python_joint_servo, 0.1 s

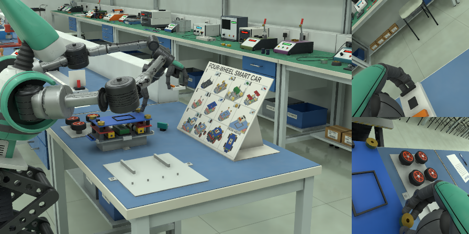R joints 116 41 -84 87 131 -94 -76, 501 -105 115, 0 -1 -100, -62 79 -1, 16, tips 15 31 123, 24 63 125, 6 62 125, -11 43 56, -22 42 51. L joints 122 15 -101 38 89 -63 25, 797 164 123, 0 0 -100, -100 -1 0, 59, tips 15 -10 124, 24 -84 126, 7 -84 125, -10 -42 56, -22 -42 51. Torso joints 114. Base. Camera -175 -1779 583, 43 86 -27, 89 -45 -1
right.servo_j([2.021, 0.714, -1.465, 1.516, 2.294, -1.644, -1.330])
right.gripper.move(0.016)
right.move_thumb(0.015, 0.031, 0.123)
right.move_index(0.024, 0.063, 0.125)
right.move_middle(0.006, 0.062, 0.125)
right.move_ring(-0.011, 0.043, 0.056)
right.move_little(-0.022, 0.042, 0.051)
left.servo_j([2.133, 0.267, -1.762, 0.656, 1.551, -1.092, 0.436])
left.gripper.move(0.059)
left.move_thumb(0.015, -0.010, 0.124)
left.move_index(0.024, -0.084, 0.126)
left.move_middle(0.007, -0.084, 0.125)
left.move_ring(-0.010, -0.042, 0.056)
left.move_little(-0.022, -0.042, 0.051)
torso.move(0.114)
base.move(0.000, 0.000, 0.000)

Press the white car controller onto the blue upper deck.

right.servo_j([2.072, 0.917, -1.506, 1.771, 2.182, -1.301, -0.817])
right.gripper.move(0.001)
right.move_thumb(0.017, 0.045, 0.119)
right.move_index(0.023, 0.055, 0.122)
right.move_middle(0.006, 0.057, 0.123)
right.move_little(-0.021, 0.041, 0.051)
left.servo_j([2.137, 0.269, -1.762, 0.659, 1.550, -1.094, 0.438])
left.gripper.move(0.044)
left.move_thumb(0.016, -0.028, 0.122)
left.move_index(0.023, -0.075, 0.125)
left.move_middle(0.006, -0.075, 0.124)
left.move_ring(-0.011, -0.042, 0.056)
left.move_little(-0.021, -0.041, 0.051)
torso.move(0.113)
